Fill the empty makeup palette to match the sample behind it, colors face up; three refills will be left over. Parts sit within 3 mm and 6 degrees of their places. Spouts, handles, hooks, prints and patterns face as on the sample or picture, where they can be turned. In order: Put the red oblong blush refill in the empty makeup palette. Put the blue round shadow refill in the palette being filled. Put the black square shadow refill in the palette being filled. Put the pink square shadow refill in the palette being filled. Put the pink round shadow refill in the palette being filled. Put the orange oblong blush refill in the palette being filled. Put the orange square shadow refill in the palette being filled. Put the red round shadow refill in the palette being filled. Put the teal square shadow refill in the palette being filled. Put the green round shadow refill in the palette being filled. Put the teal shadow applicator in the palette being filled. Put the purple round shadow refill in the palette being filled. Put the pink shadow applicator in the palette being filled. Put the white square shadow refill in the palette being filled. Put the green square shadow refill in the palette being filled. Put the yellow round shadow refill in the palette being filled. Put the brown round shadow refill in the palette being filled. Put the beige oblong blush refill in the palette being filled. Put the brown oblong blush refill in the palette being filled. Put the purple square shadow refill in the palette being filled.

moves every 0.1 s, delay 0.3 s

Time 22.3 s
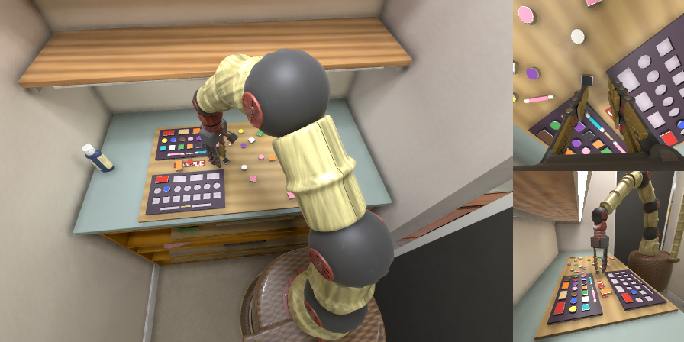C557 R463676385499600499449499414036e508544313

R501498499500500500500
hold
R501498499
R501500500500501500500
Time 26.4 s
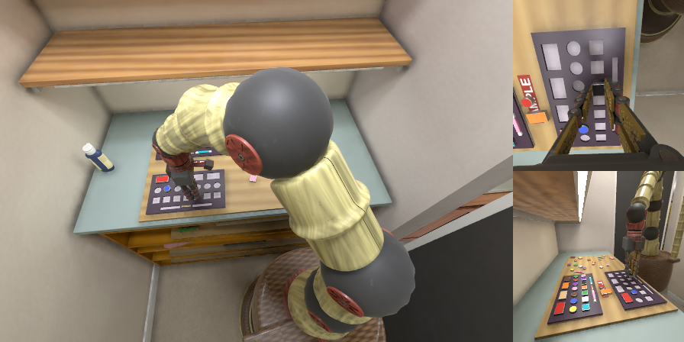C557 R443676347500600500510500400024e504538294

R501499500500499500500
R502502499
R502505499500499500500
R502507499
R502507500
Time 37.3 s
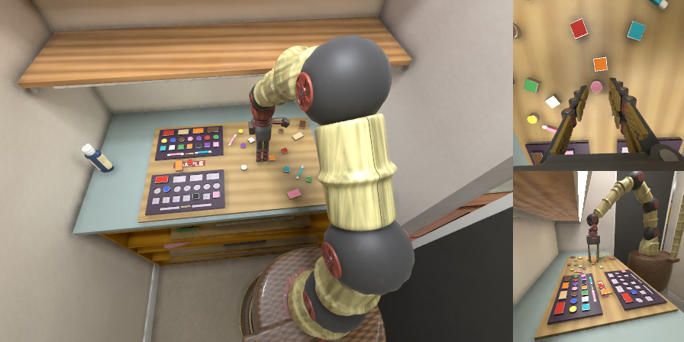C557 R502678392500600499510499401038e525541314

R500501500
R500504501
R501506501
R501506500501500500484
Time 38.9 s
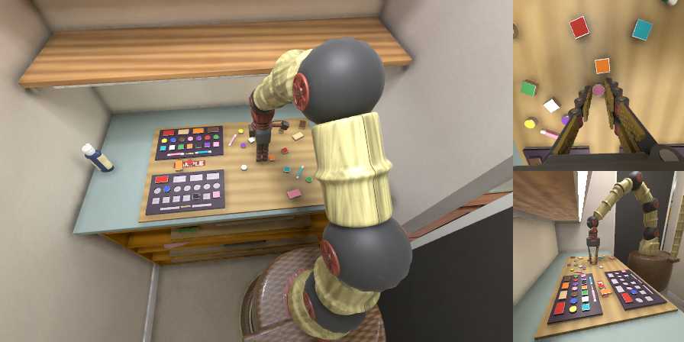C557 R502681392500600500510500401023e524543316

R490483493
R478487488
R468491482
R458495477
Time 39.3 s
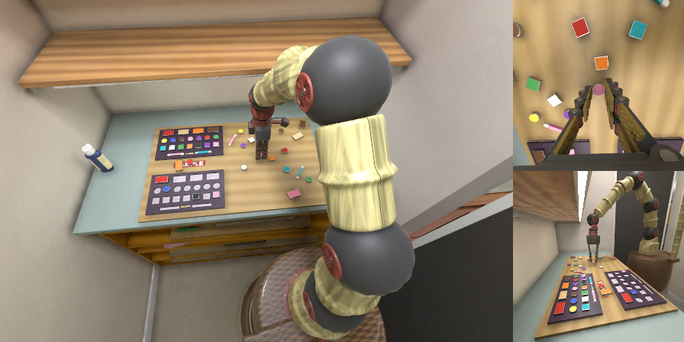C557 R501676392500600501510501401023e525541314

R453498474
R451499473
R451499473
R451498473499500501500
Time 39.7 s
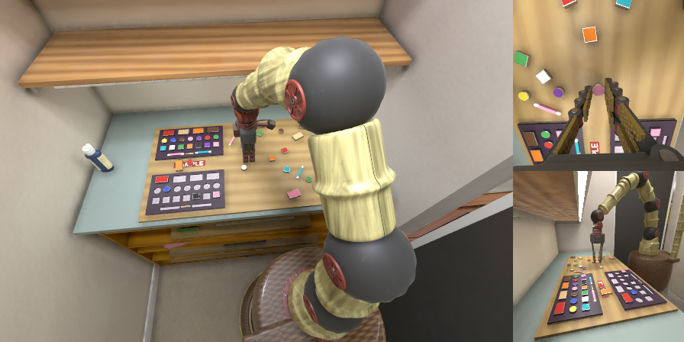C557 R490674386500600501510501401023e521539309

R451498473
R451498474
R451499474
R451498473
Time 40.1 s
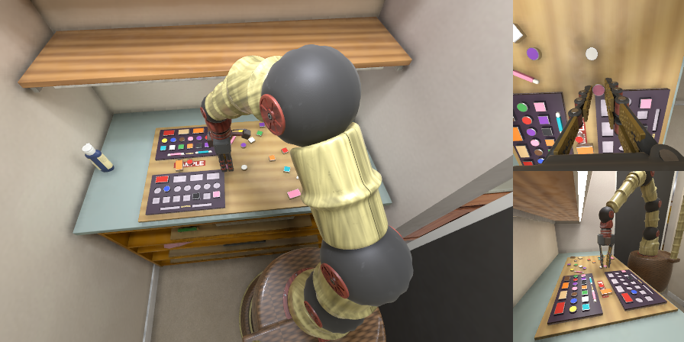C557 R467674374501600501510500401023e513539305

R452499474
R457500476
R463503480
R474504486
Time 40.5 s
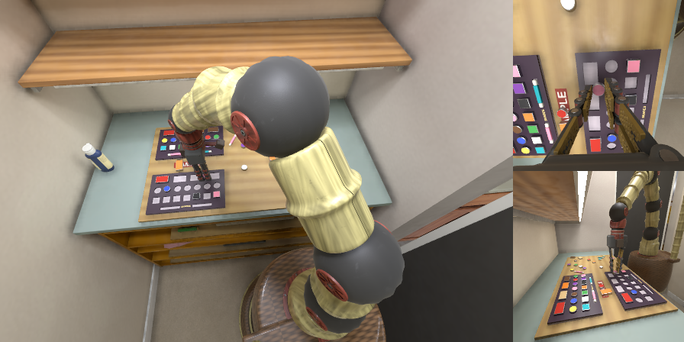C557 R450674365501600500510500401023e505540302

R484504491
R494502495
hold
hold
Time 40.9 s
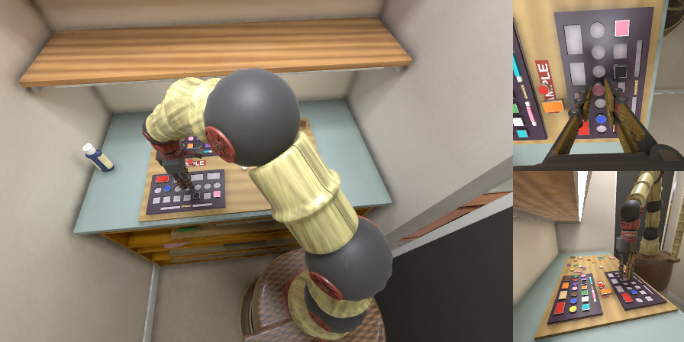C557 R434675357501600500510500401023e498543301

hold
hold
hold
R501501500
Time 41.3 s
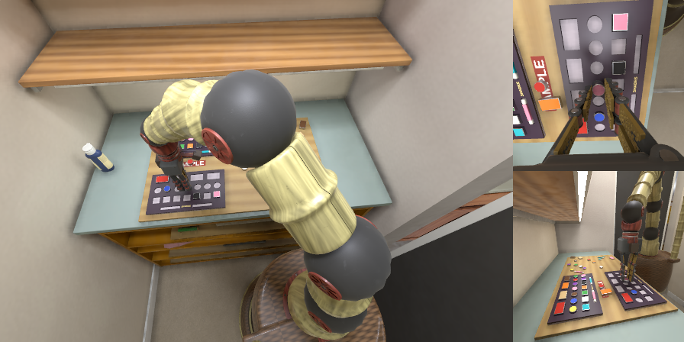C557 R433676356500600500510500401023e497543301

R501503501
R501506501
R501506500
R502506499
R501503499
R501501499
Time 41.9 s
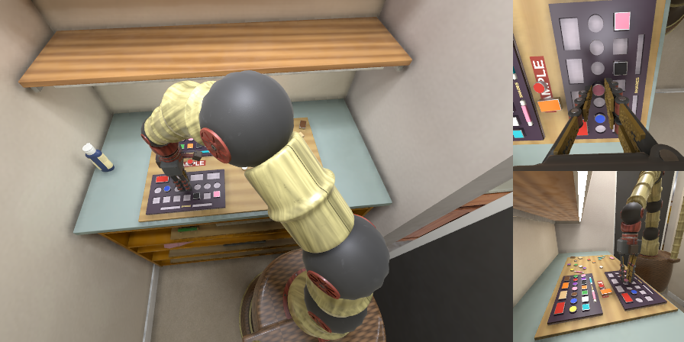C557 R433678357500600500510500401023e496544302

hold
hold
R501499499500500500510
R501499499500500500507
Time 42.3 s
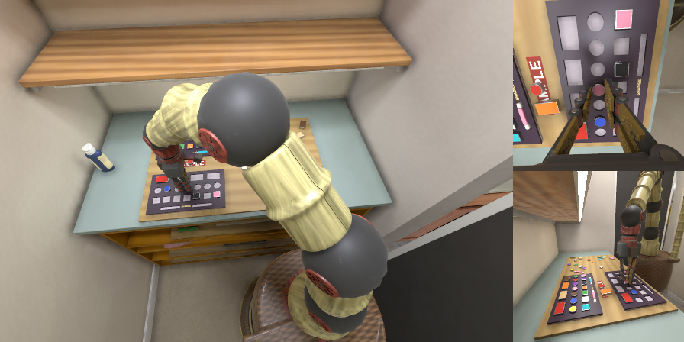C557 R433680357500600500510500401023e495545302

hold
hold
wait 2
R502494500
R502488500
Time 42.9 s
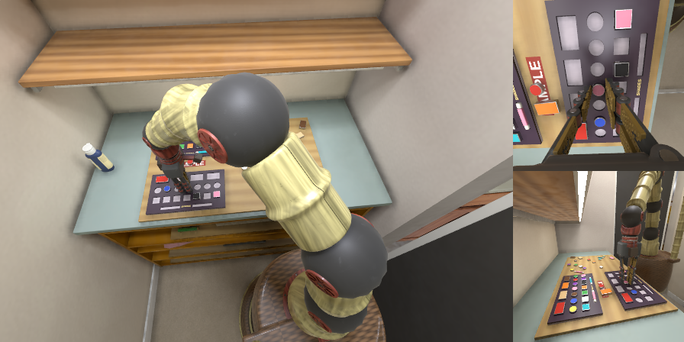C557 R433680356501600500510500401029e495545302

R501484501500503501500
R499485503500509501500
R497489507500518500506
R494494512500526500500
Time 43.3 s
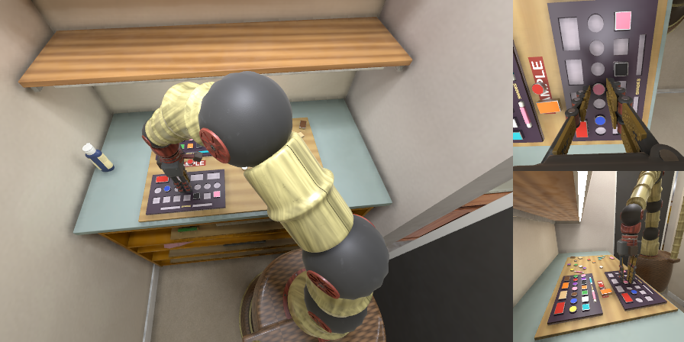C557 R433678357500600500510500401030e496544302

R491498517499533500500
R490499521499537500500
R489498523500539500500
R490498523501540500500
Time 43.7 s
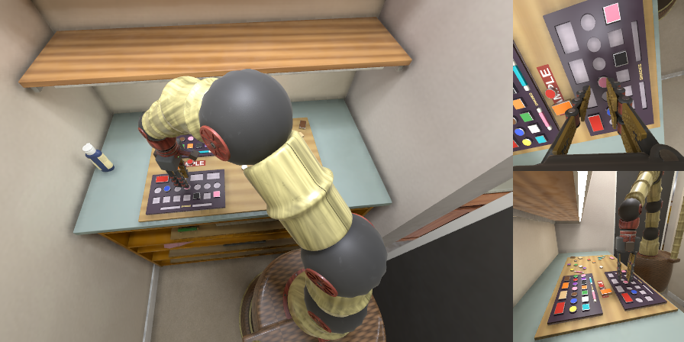C557 R431675361500600500482500402030e496544303

R490499522500540501500
R489500523500540501500
R490502522500538501500
R491504519501535500500
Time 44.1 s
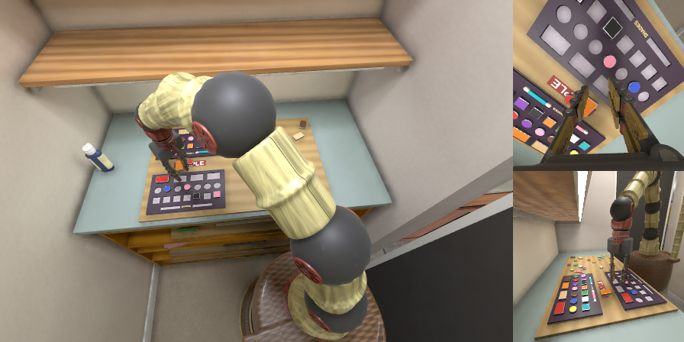C557 R427675368501600500439500421036e492548308

R494504514500529500500
R496503509500521500500
R498501505501513501500
R500500501
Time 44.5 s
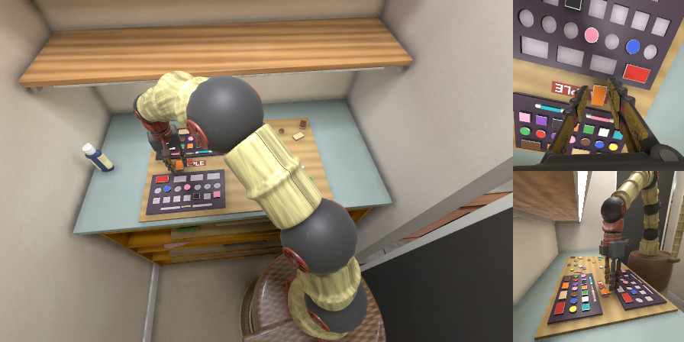C557 R422677378501600500406501467036e488554314

hold
R501498499500500500500
hold
hold
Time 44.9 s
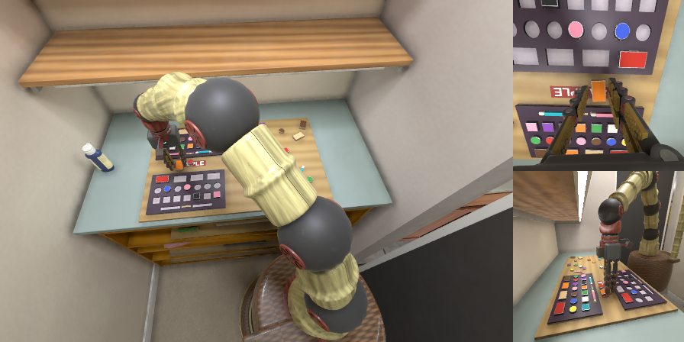C557 R421678380500600500402500483036e487556316

R500499500
R500500500500499501500
R500502500
R501504500
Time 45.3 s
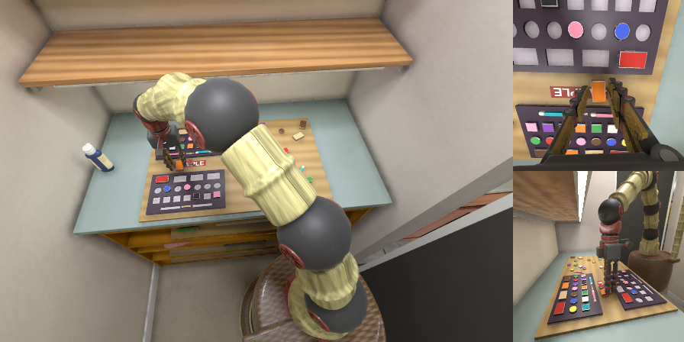C557 R421678380501600500401501483036e486556316

R501504499
R501504499
R501502499
R501501499500500500486
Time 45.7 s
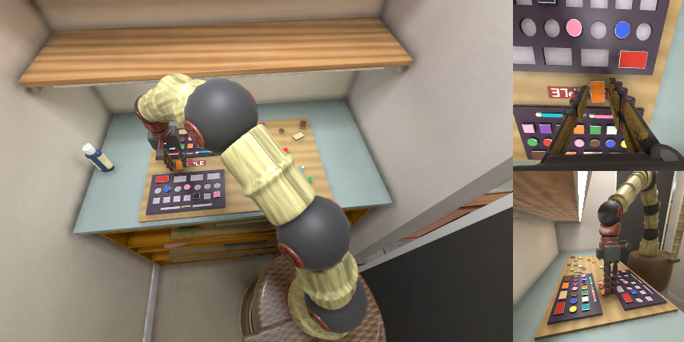C557 R420680380500600500402500482036e486557316

hold
hold
hold
hold
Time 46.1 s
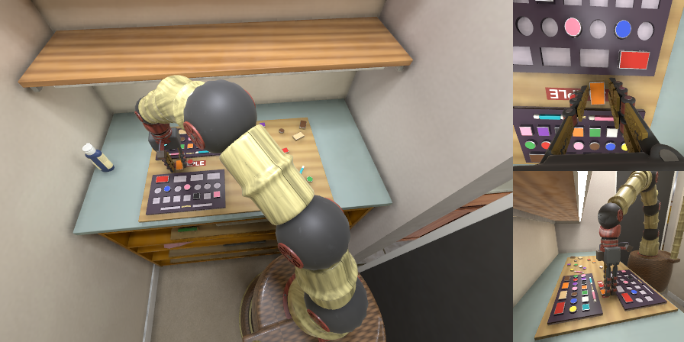C557 R420681380500600500402500482036e486557317

hold
hold
hold
R502497499500500500492
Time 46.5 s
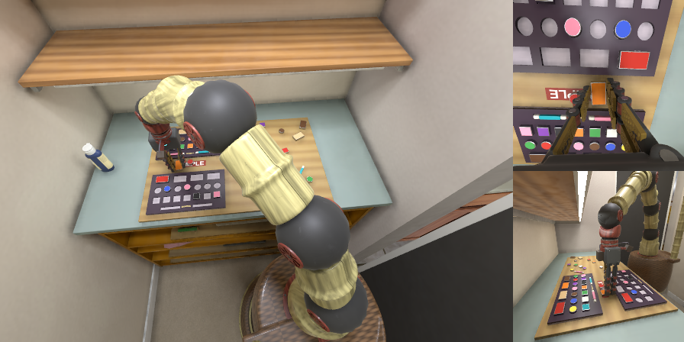C557 R420681380500600500402500482028e485558317

R502492499
R502486499501499500500
R503481498501494500500
R506481497500487500500
R511485494500478500500
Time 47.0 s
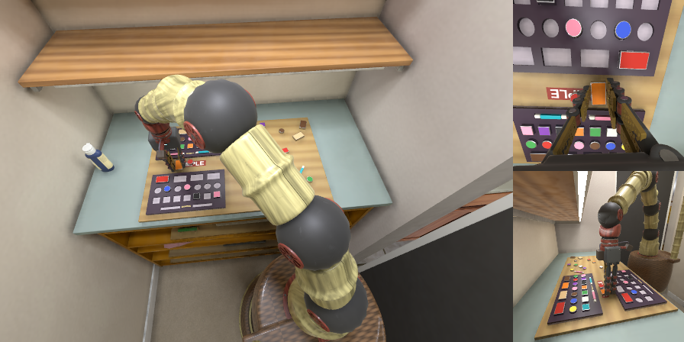C557 R420680380500600500402500482028e486557317

R516491492500471500500
R519495489500465500500
R521497488500462499500
R523498487500461499500
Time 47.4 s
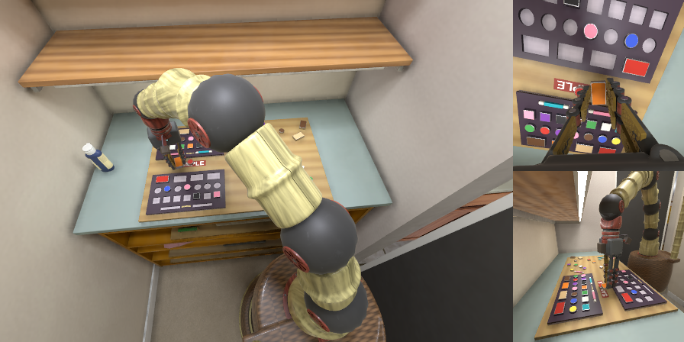C557 R423674379500600500408500461028e489553314

R523498487500460499500
R523498487500460500500
R523499487500461500500
R520501489500464500500
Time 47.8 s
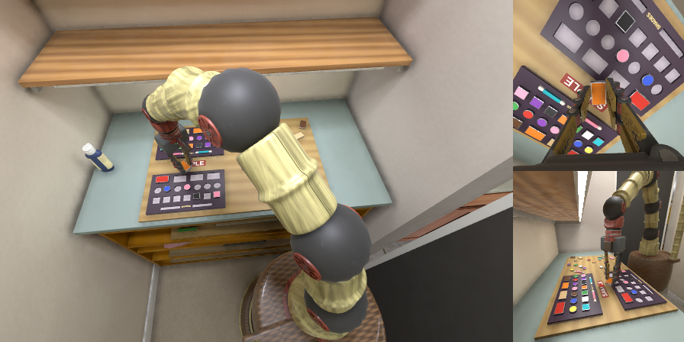C557 R431673374500600500440500420028e493549311

R517502491500467499500
R512504493500475499500
R508504495500482500500
R505502497500491500500
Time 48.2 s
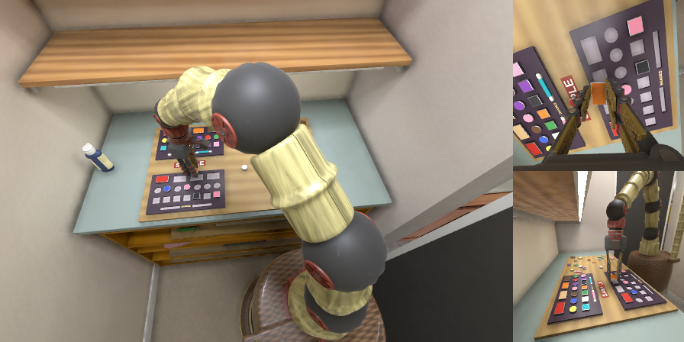C557 R439674370500600500488500401028e499545307

hold
hold
hold
R501501499
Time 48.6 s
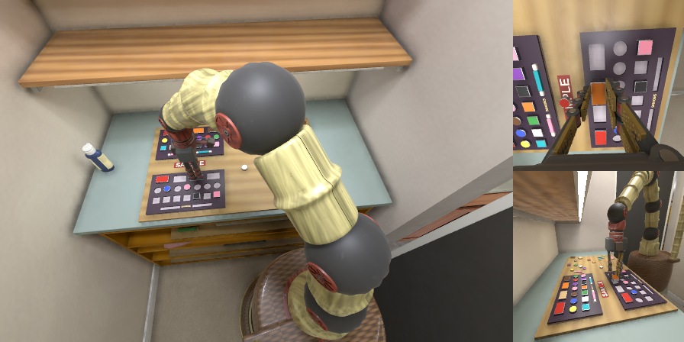C557 R442676368500600500510500401028e500544306

R501504499500499500500
R501506499
R501506500
R501505500
R501503499501500501500
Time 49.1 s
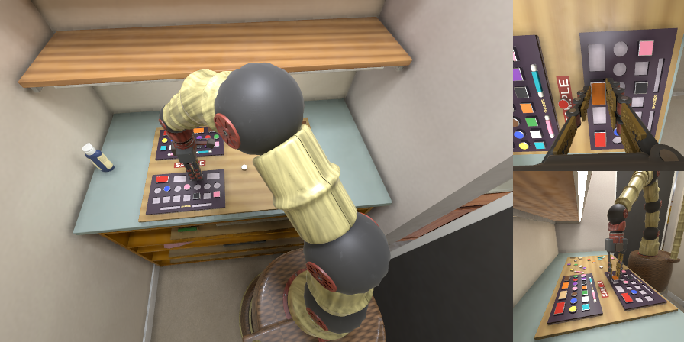C557 R442677368500600500511499401028e499545307

R501500499
hold
hold
hold
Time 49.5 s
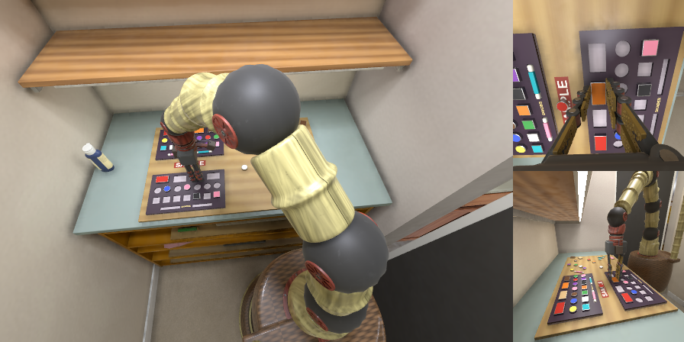C557 R442680368500600500511500401028e499546307

hold
R501499499500500500510
R501499499500500500507
hold
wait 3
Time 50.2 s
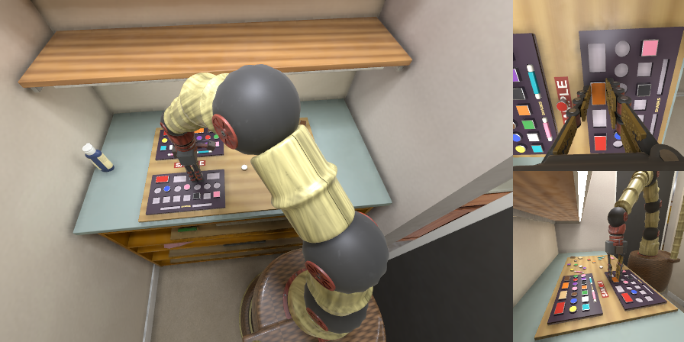C557 R442680368500600500511500401028e499546307

R502494500
R502489500
R504485500
R509486501
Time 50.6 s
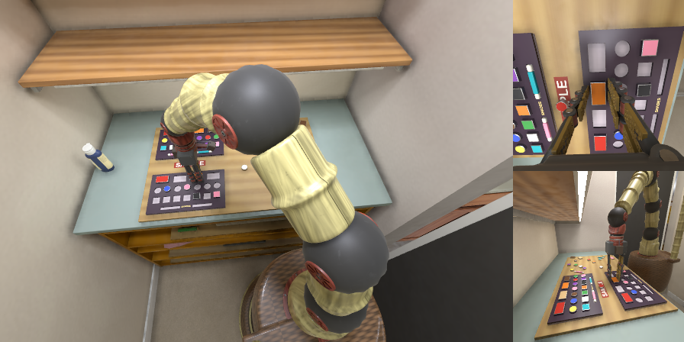C557 R442680368500600500511500401035e499546307

R518490505500499500503
R530494509
R541497513500499500500
R548498515500499500500
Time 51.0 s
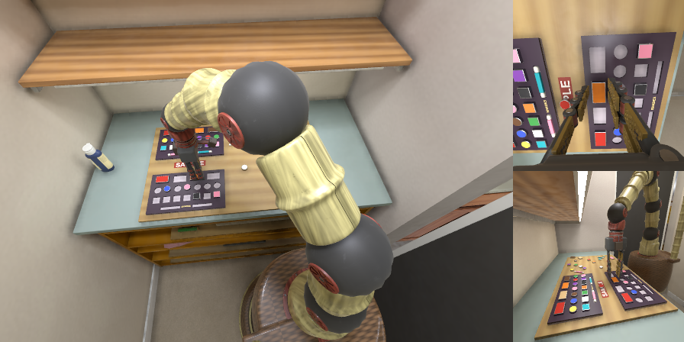C557 R443676368500600500511500401035e501544306

R552498516
R553499516500498499500
R553499516
R553499516501498499500
